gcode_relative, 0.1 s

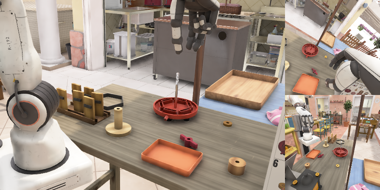R 468 -179 405, -1 0 -100, 98 20 -1, 48, tips 22 32 177, 34 102 178, 9 101 178, -14 57 94, -30 55 85. Base. Camera -152 -791 589, 56 74 -37, 80 -59 2

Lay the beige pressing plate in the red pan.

G91 G1 X14.0 Y15.4 Z-11.9 A-0.1 B-0.2 C-4.0 S47.7
